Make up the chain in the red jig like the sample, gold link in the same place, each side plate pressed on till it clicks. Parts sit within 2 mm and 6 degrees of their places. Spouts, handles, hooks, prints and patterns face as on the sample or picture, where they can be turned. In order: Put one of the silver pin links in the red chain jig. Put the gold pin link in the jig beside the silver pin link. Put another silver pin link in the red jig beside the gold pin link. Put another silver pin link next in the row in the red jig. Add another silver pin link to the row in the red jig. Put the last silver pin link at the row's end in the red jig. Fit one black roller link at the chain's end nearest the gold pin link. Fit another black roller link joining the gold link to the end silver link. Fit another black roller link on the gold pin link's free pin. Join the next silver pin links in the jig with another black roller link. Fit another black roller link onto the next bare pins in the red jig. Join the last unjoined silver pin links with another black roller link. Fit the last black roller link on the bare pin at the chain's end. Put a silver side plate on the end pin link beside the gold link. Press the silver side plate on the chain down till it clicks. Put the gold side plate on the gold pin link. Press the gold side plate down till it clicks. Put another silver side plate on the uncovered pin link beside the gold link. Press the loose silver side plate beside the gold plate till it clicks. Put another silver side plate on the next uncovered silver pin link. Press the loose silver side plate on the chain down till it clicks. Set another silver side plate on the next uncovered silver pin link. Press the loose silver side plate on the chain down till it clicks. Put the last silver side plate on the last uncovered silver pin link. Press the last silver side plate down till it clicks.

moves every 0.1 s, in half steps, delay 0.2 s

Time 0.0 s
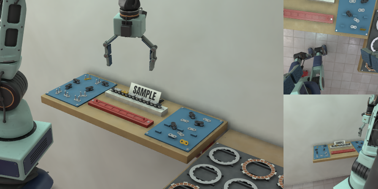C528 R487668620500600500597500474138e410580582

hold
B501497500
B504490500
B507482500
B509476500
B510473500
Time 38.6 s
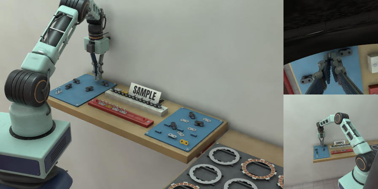C528 R446729734500600500583500444004e438626654

R544486417500464500500e539446436
R550496402498452501500
R555500392498440501500
R552498392500430500500
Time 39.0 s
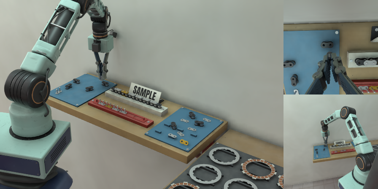C528 R455724717500600500595500470004e446612640

R554500391498424501500
R554500391498422501500
R553500394498424501500
R554500391499426498500
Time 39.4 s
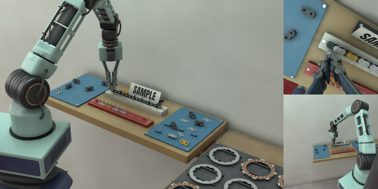C528 R466724696500600500599500516004e452605627

R554500391497432500500e529480418
R552500395498442501500
R548504406498454501500
R537510425500466500500
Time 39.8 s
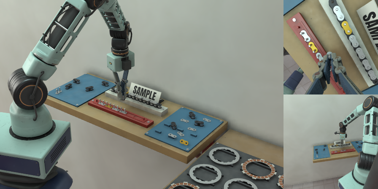C528 R477724673500600500577500564004e458599609

R524522450497478500500
R514532473497490500500
R505532491
R502522499
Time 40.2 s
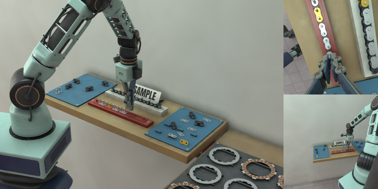C528 R485727659500600500561500579004e462598598

R500510500
hold
hold
hold
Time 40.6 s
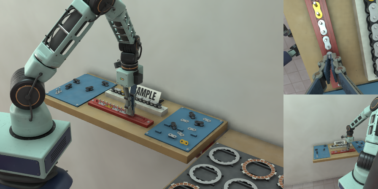C528 R485731658500600499561501580004e464600599

R501504502502500493500
R501508504504500486500
R495506504504498489500
R493504501
R497504500498500507500
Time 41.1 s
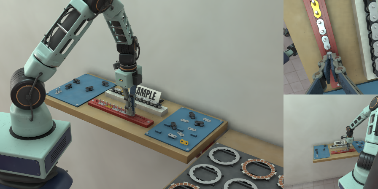C528 R485732659506600501560495580004e461598601

R501502502496500514500
R501502502496500511500
hold
hold
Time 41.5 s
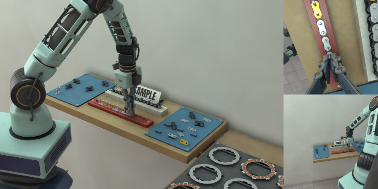C528 R485733659500600500560500580004e465601600

R500500500501500502520
hold
hold
hold
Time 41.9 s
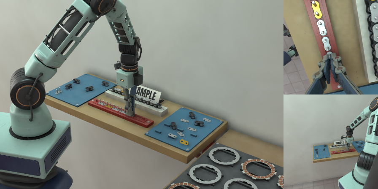C528 R485733659499600499560501580006e465601600

R500504500
hold
hold
R500494500500500500492
R500482500
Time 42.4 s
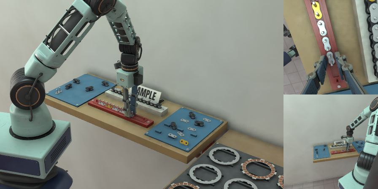C528 R485732659499600500560501580025e465601600

R498466501500502500497
R494458505500504500500
R474468518500508500500
R451484534500516500500
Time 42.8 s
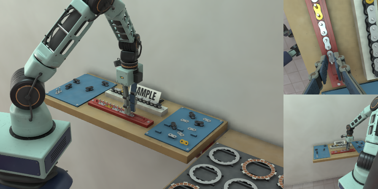C528 R485729659499600500561501580018e463599599

R426494551500528500500
R409498562500538500500
R398500568500548500500e462496555
R397502569500556500500
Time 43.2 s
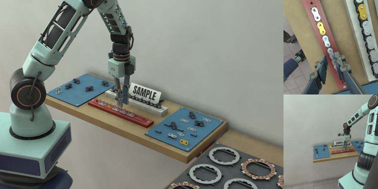C528 R475724665500600500570500571020e457596603

R397500569500564500500
R395500571498570501500
R395500571501572502500
R395500571501570502500
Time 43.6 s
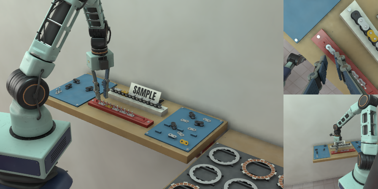C528 R453724680500600499593500538020e447595616

R395500568500566500500
R397500569500560500500
R398500568502550499500e453522553
R403500564503542500500
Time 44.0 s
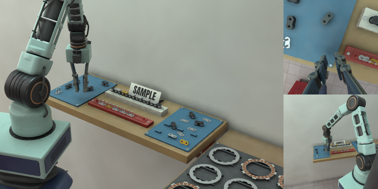C528 R429724695500600499599500486021e435597629

R418506555501532502500
R440510540501522502500
R468516520
R487516510503504500500
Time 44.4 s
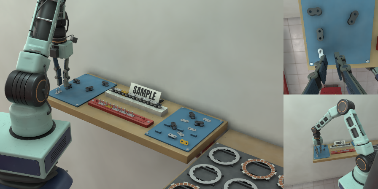C528 R409724708500600499590500456020e425602640

R500510503
R500504500500500500500
hold
hold
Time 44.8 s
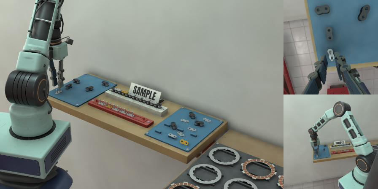C528 R404728711500600500587500451020e422605643

R500508497500500500492
R500518497
R500528500
R500530500
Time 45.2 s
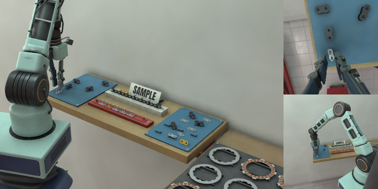C528 R405729711500600499587500451015e422606644

R500524500
R500516500
hold
hold
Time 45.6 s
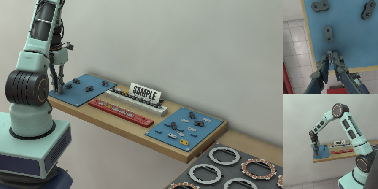C528 R404734711500600499587500451012e422608646

R500502500500500500494
hold
hold
hold
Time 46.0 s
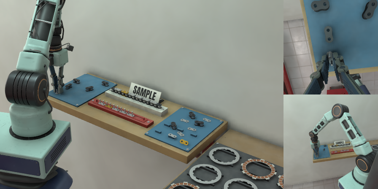C528 R404735711500600500587500451011e422608646

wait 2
R502492499
R506480498
R517462489500496500500
R533452477500490500500
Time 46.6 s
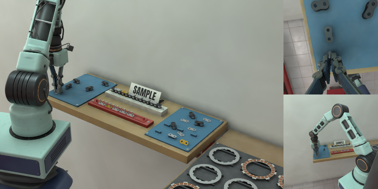C528 R404734711500600499587500451005e422608646

R557458460500482500500
R580470447500474500500
R594486438498466501500
R597496436498458501500
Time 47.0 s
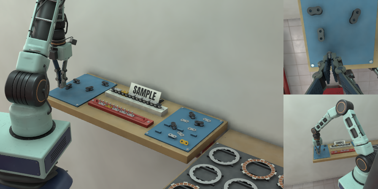C528 R412726706500600500591500458005e425601638

R600500433498450501500e558484444
R599500432500444500500e556488442
R599500432500440500500
R601500430499438498500
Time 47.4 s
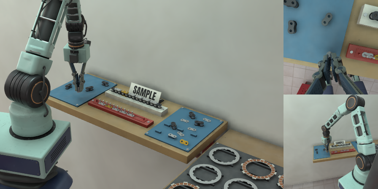C528 R433724692499600500599501488005e437596626

R602500432499438498500
R599500434500440500500
R600502433500442500500
R600502433499446498500
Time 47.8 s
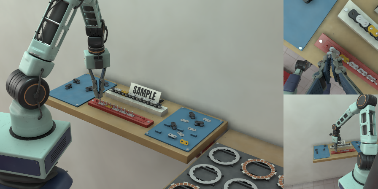C528 R455724678499600500595500532005e447594614

R602500432499452498500
R596500434500460500500e539510443
R584504441499470498500e537514450
R571510451499476498500e531514465
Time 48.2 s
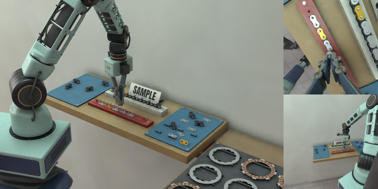C528 R477724664499600500575500567005e456595602

R546522471499486498500e524516486
R523532484499492498500
R509530495
R502520499
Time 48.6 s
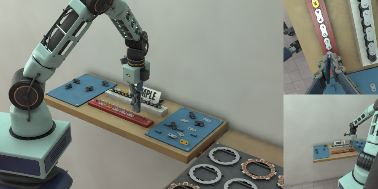C528 R492726653499600500561501579005e464599594

R500510500
hold
hold
hold
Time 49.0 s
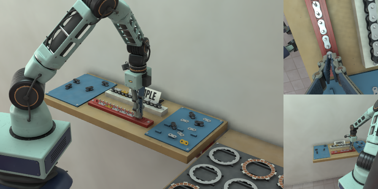C528 R493731653500600500560500580005e466601595

R498506501504500492500
R498512501504500486500
R493508501503500490500
R493504501
R498504501498500507500
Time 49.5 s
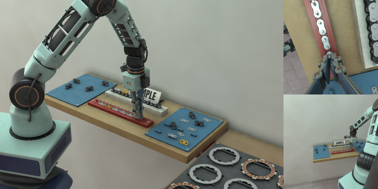C528 R493732653505600501560496580005e464600596

R501504502497500515500
hold
hold
hold
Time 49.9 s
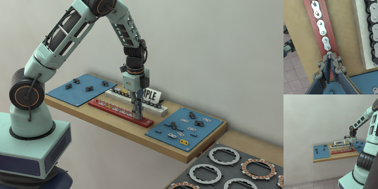C528 R493733653501600500560499580005e466601596

R500502500500500500520
hold
hold
hold
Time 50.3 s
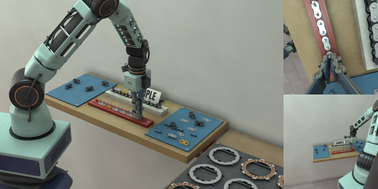C528 R493733653500600500561500580009e467602596

hold
hold
hold
hold
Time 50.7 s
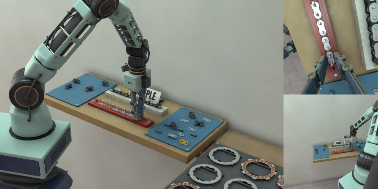C528 R493733653500600500561500580025e467602595

R500494500
R500482500
R498464504
R495456509
R485466532
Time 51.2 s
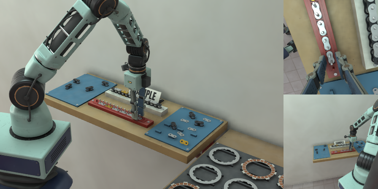C528 R493731653500600500560500580026e466601595

R472484558
R460496585
R450500604
R446500612
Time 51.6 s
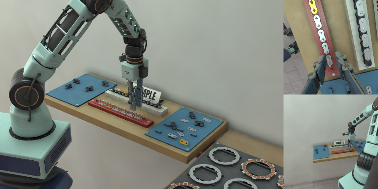C528 R490724660500600500561500580026e463599597

R444500616
R443500614
R443500614e496540575
R443500614
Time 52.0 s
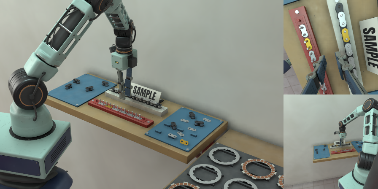C528 R478724683500600500561500580026e462604613

R443502614
R444502613
R449502607
R457504588
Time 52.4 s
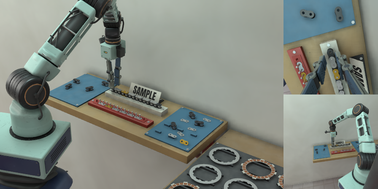C528 R465724708500600500561501580026e459613631

R467508565
R483514536
R494516515
R501512504
